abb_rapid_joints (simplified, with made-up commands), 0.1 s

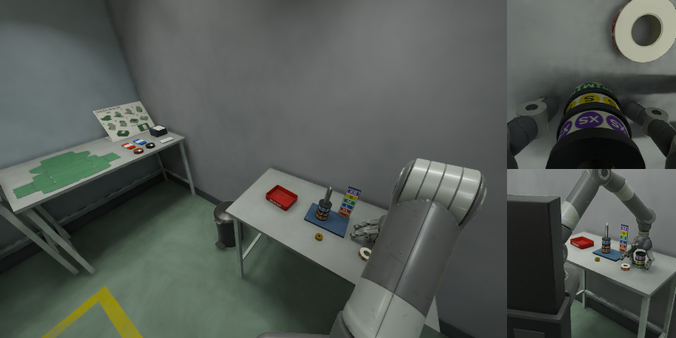R joints 33 37 -12 95 -5 58 -119, 497 -384 824, 1 1 -100, 59 81 1, 71, tips 0 -48 176, 30 112 167, 0 46 178, -30 110 168. Torso joints 657. Base. Camera 28 160 1544, 82 4 -57, 4 -100 0
MoveAbsJ [32.8,37.0,-12.0,94.9,-4.8,57.6,-118.6], v10, fine, tool0;
g_MoveTo 71.0;
Set_thumb [0.0,-48.3,175.9];
Set_index [30.3,112.2,166.9];
Set_middle [0.0,46.0,178.2];
Set_ring [-30.3,110.3,167.8];
Set_torso [657.5];
Set_base [0.0,0.0,0.0];

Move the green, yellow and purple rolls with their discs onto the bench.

MoveAbsJ [32.8,35.5,-12.1,94.5,-5.9,60.0,-119.2], v80, fine, tool0;
g_MoveTo 79.1;
Set_thumb [0.0,-54.2,175.8];
Set_index [30.3,123.6,158.5];
Set_middle [0.0,46.9,178.2];
Set_ring [-30.3,123.2,158.4];
